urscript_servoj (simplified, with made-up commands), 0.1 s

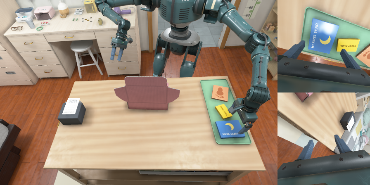R joints 81 63 -91 130 43 -74 -13, 473 -235 178, 64 -3 -77, 77 -4 64, 65. L joints 69 56 -72 50 84 -82 -64, 529 521 81, 3 -5 -100, -84 -54 0, 110. Torso joints 432. Base. Camera 1104 374 867, -51 -38 -77, -50 86 -9
right: servoj([1.4127, 1.1025, -1.5844, 2.2664, 0.7422, -1.2912, -0.2311])
right: rq_move(105)
left: servoj([1.2069, 0.9782, -1.2486, 0.8804, 1.4576, -1.4298, -1.1238])
left: rq_move(0)
set_torso([0.432])
set_base([0.000, 0.000, 0.0000])

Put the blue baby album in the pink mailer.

right: servoj([1.4121, 1.1039, -1.5847, 2.2641, 0.7433, -1.2882, -0.2331])
left: servoj([1.2071, 0.9783, -1.2489, 0.8833, 1.4567, -1.4295, -1.1211])
set_base([-0.004, 0.012, -0.0278])
